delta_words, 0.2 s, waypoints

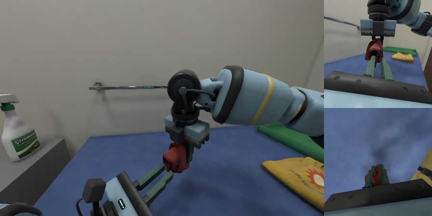R 71 241 281, 10 99 7, 67 -1 -75, 11. L 6 237 219, 74 -12 66, 68 17 -72, 17. Base. Head -8 18. Camera 375, 0 31 95, 100 0 0

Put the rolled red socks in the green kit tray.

R right 0 tipaway 0 close 1 L right 0 B501468500
